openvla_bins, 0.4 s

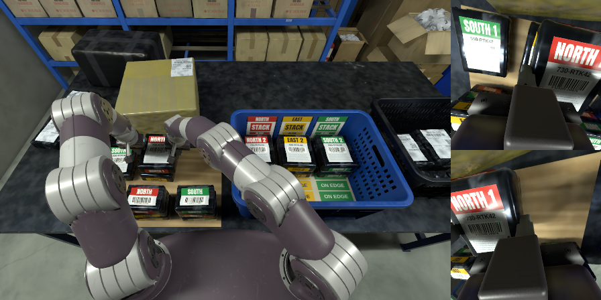R -201 7 902, -16 39 91, 99 5 15, 0. L -369 3 896, -7 38 92, 100 3 6, 0. Base. Head 0 55. Camera 898, 0 -57 -82

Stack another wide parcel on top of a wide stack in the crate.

190 104 93 128 128 128 0 192 104 93 128 128 128 0 128 128 128 128 128
